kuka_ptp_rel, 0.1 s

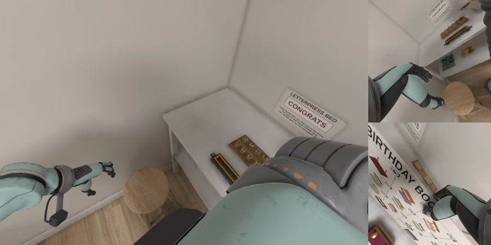R joints -43 7 114 101 103 -144 40, -299 -526 1054, 0 39 -92, 2 -92 -39, 0, tips 13 36 103, 17 47 104, 3 46 105. L joints 59 46 -70 119 79 -61 27, 349 15 1033, 0 0 -100, -27 96 0, 53, tips 13 -7 104, 18 -72 106, 3 -72 105. Torso joints 393. Base. Head -40 49. Camera 55 -51 1522, 50 -42 -76, -64 -77 1

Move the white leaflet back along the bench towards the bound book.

R: PTP_REL {A1 0.55, A2 0.93, A3 0.14, A4 -1.05, A5 -1.31, A6 0.36, A7 -0.76}
L: GRIP(53.4)
